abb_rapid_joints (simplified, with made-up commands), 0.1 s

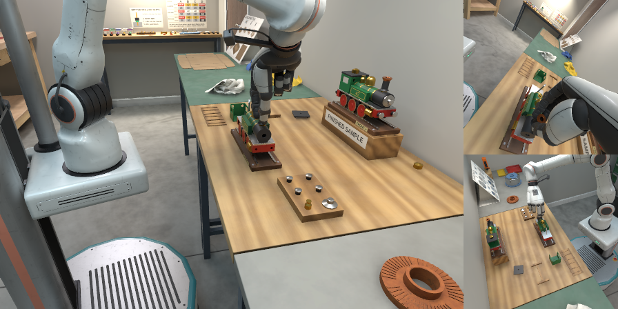R joints 44 14 96 2 106 -154, 471 -229 989, 3 2 -100, 37 93 3, 6, tips 21 52 176, 33 79 178, 9 80 178, -14 61 79, -31 59 72. Torso joints 422. Base. Camera 89 -829 1260, 39 79 -48, 90 -44 1
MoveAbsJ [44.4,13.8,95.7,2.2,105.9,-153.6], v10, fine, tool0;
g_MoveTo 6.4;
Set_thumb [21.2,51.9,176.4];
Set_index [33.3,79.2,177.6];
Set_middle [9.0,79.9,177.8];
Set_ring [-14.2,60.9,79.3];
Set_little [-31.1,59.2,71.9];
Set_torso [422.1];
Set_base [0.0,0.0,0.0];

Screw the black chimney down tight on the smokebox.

MoveAbsJ [46.1,7.1,103.9,12.4,91.5,-135.3], v500, fine, tool0;
g_MoveTo 0.0;
Set_thumb [21.7,64.7,172.3];
Set_index [32.4,75.2,176.0];
Set_middle [8.7,73.0,174.8];
Set_ring [-14.4,61.3,79.0];
Set_little [-30.5,59.2,71.9];
Set_base [0.1,0.1,0.0];
